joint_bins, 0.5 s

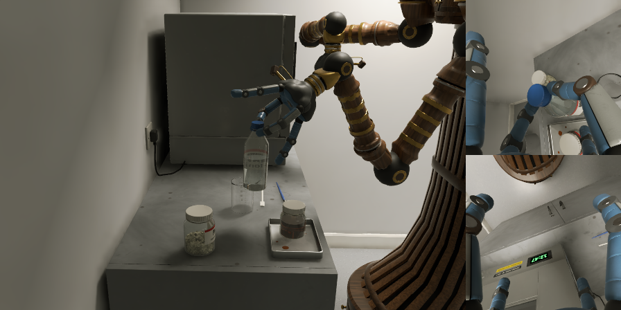R joints 39 85 -82 139 92 -98 76, 435 -78 268, 1 2 -100, 92 38 1, 195, tips 0 -110 179, 109 0 179, 0 109 179, -109 0 179. L joints -11 20 25 133 -11 -94 87, 712 409 290, 77 30 -56, 37 -93 1, 22, tips 0 21 178, 122 0 175, 0 -21 178, -117 0 177. Torso joints 361. Camera 751 1533 599, 3 -95 -32, -100 -3 1

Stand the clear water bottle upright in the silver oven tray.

128 128 128 128 128 128 128 255 128 128 128 128 128 128 128 128 128 128 128 128 150 118 147 148 145 118 115 9 128 128 128 128 128 128 128 128 128 128 128 128 128
